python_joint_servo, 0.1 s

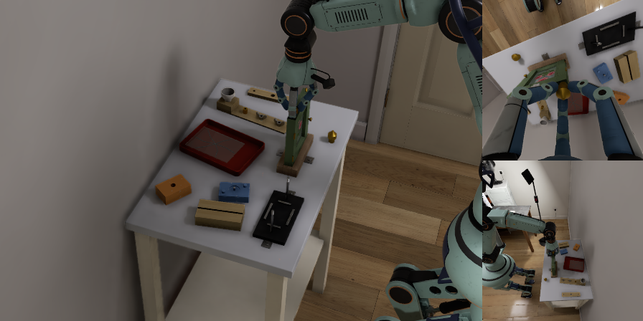R joints -3 9 91 -1 69 -40, 461 21 205, 0 0 -100, 73 69 0, 19, tips 0 -16 146, 16 9 146, -16 10 146. Torso joints 164. Base. Camera 43 1356 1315, 28 -68 -68, -92 -39 1
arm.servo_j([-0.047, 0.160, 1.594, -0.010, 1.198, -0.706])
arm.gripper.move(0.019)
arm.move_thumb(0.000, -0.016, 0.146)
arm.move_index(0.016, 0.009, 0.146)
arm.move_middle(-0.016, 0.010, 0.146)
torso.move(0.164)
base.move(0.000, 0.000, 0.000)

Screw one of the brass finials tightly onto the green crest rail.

arm.servo_j([-0.045, 0.161, 1.595, -0.008, 1.196, -0.220])
arm.gripper.move(0.004)
arm.move_thumb(0.000, -0.011, 0.144)
arm.move_index(0.009, 0.007, 0.143)
arm.move_middle(-0.010, 0.006, 0.144)
